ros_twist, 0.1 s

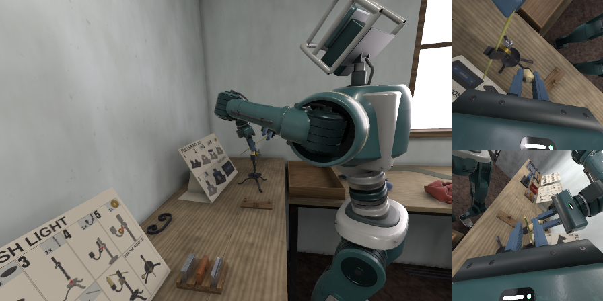R 467 -187 277, -33 88 -35, 39 46 80, 22. L 486 -89 233, -17 -28 -95, -82 58 -3, 19. Base. Camera -128 755 498, 66 -70 -25, -74 -67 -7

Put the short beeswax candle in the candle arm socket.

right_twist: {linear: {x: 0.000, y: 0.000, z: 0.000}, angular: {x: 0.00, y: 0.00, z: 0.00}}
right_gripper: {position: 0.022}
left_twist: {linear: {x: 0.000, y: 0.000, z: 0.000}, angular: {x: 0.00, y: 0.00, z: 0.00}}
left_gripper: {position: 0.001}
cmd_vel: {linear: {x: 0.000, y: 0.000}, angular: {z: 0.00}}
